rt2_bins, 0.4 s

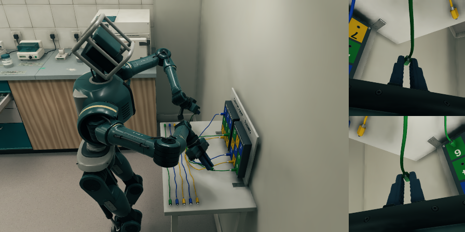R 500 -231 152, 56 -43 -71, 61 79 0, 12. L 503 214 153, 55 44 -71, -62 78 0, 12. Base. Camera 272 -1084 1016, 6 82 -56, 100 -7 1

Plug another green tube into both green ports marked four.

0 156 153 116 127 128 186 254 156 103 116 129 128 70 255 128 128 128
